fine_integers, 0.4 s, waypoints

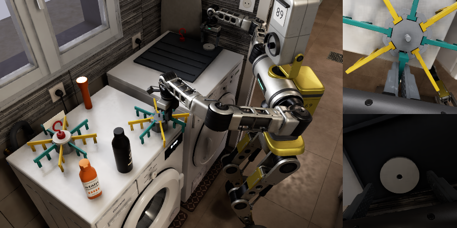R 203 -697 987, 0 0 -100, 80 -60 0, 93. L 500 5 1014, 0 0 -100, -59 -81 0, 7. Base. Camera 544 935 1915, -4 -72 -69, -100 6 0
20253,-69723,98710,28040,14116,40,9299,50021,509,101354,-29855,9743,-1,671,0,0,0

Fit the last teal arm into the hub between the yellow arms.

20374,-69636,97844,28040,14123,42,9299,50029,547,100582,-29848,9749,3,0,-4,-5,1
